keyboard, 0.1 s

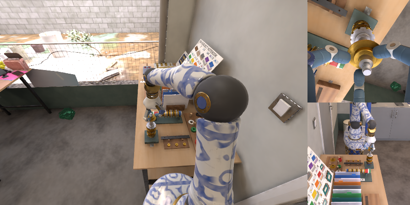R -9 526 460, -1 100 -1, -100 -1 3, 36, tips 0 -22 131, 30 15 134, -19 12 131. Base. Camera 735, 0 68 74, 100 0 0

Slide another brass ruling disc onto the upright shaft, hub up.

> d2 f3 s1 j1 z2 thumb 0 -2 0 index 1 1 0 middle -1 1 0
